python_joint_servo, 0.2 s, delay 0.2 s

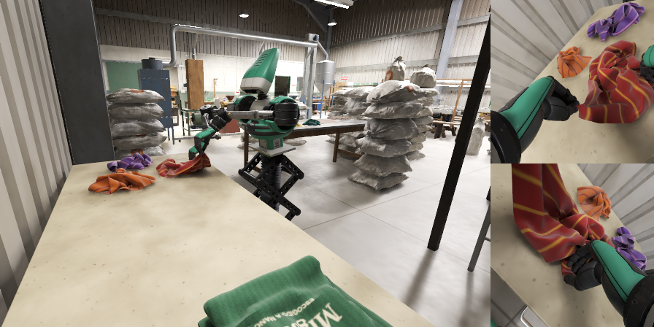R joints 91 51 -103 125 39 -62 72, 453 -80 835, 1 0 -100, 95 31 1, 13, tips 14 29 125, 21 60 125, 4 54 126, -13 51 122, -28 55 109. L joints 110 58 -102 127 57 -63 65, 492 122 963, 8 -2 -100, -97 23 -9, 0, tips 14 -44 124, 22 -52 126, 4 -43 124, -13 -47 122, -28 -49 109. Torso joints 226. Base. Camera 871 1275 1268, -46 -84 -29, -88 48 1
right.servo_j([1.582, 0.884, -1.800, 2.182, 0.673, -1.074, 1.252])
right.gripper.move(0.013)
right.move_thumb(0.014, 0.029, 0.125)
right.move_index(0.021, 0.060, 0.125)
right.move_middle(0.004, 0.054, 0.126)
right.move_ring(-0.013, 0.051, 0.122)
right.move_little(-0.028, 0.055, 0.109)
left.servo_j([1.925, 1.018, -1.776, 2.210, 0.990, -1.102, 1.130])
left.gripper.move(0.000)
left.move_thumb(0.014, -0.044, 0.124)
left.move_index(0.022, -0.052, 0.126)
left.move_middle(0.004, -0.043, 0.124)
left.move_ring(-0.013, -0.047, 0.122)
left.move_little(-0.028, -0.049, 0.109)
torso.move(0.226)
base.move(0.000, 0.000, 0.000)

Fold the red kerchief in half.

right.servo_j([1.573, 0.884, -1.806, 2.178, 0.657, -1.068, 1.258])
right.gripper.move(0.000)
right.move_thumb(0.015, 0.042, 0.125)
right.move_index(0.021, 0.051, 0.126)
right.move_middle(0.004, 0.046, 0.126)
right.move_ring(-0.013, 0.047, 0.121)
right.move_little(-0.028, 0.049, 0.109)
left.servo_j([1.926, 1.016, -1.775, 2.208, 0.991, -1.102, 1.129])
left.move_thumb(0.020, -0.080, 0.103)
left.move_index(0.019, -0.028, 0.114)
left.move_middle(0.006, -0.036, 0.120)
